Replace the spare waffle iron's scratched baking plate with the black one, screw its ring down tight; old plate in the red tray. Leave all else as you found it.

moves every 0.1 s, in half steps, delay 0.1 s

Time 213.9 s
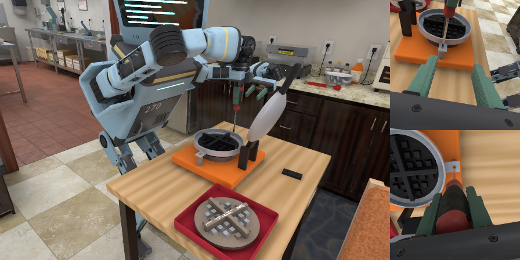C525 R547576480503600499558500581032e481519437 L570579514438539432426500568049e566573616

R498500499501610503500
R498496499499574502500
R498492499
R498490499499466502500e506518485
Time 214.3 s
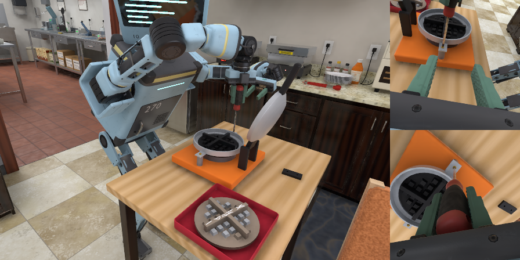C525 R547576480501600497598500520032e480515441 L570580514438539432426500568049e566573616

R500494500500414500500e509532471
R503498499500388500500
R502498501500382500500e509526482
R501500503500382500500
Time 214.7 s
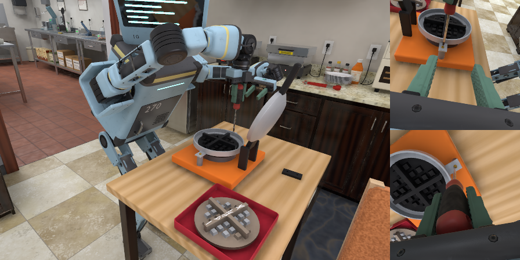C525 R547575480501600498575500567032e482520437 L570579514438539432426500568049e566573616

R499500502498382499500e508526484
R499500502498382499500
R499500502500382500500e507524488
R499502502500382500500
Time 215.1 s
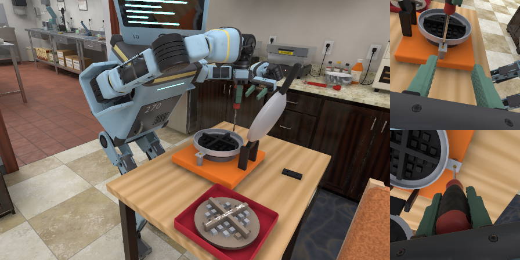C525 R547575480503600500495501600032e484526433 L570579514438539432426500568049e566573616

R500500500498382499500e509524493
R500500500498382499500
R499500502500382500500e510520497
R497500501500382500500
